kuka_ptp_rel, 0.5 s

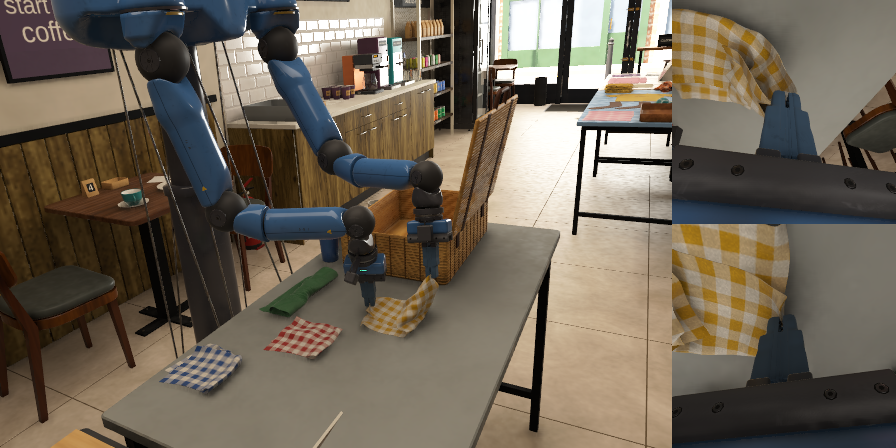R joints -17 9 83 11 -90 -91, 469 -53 835, -2 20 -98, -95 -31 -4, 2. L joints -19 30 65 11 -83 -66, 616 -13 915, 14 -24 -96, 99 10 12, 2. Torso joints 767. Base. Camera 996 -1052 1451, -49 80 -34, 87 49 -7

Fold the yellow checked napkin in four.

R: PTP_REL {A1 0.19, A2 -0.44, A3 0.54, A4 -0.36, A5 -0.22, A6 -1.64}
R: GRIP(3.2)
L: GRIP(0.0)
